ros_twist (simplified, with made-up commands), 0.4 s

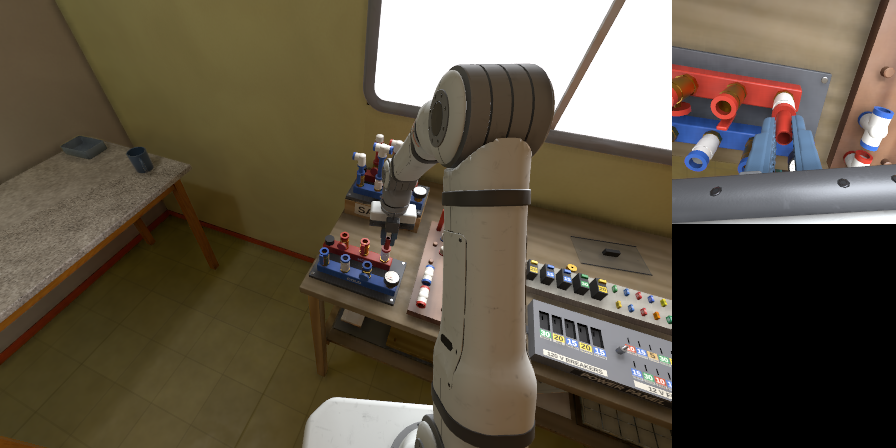R 570 57 103, -1 0 -100, -6 -100 0, 14. Base. Camera 4 156 742, 69 5 -72, 8 -100 0

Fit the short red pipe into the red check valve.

twist: {linear: {x: 0.000, y: 0.000, z: 0.000}, angular: {x: 0.00, y: 0.00, z: 0.00}}
gripper: {position: 0.024}
cmd_vel: {linear: {x: 0.000, y: 0.000}, angular: {z: 0.000}}
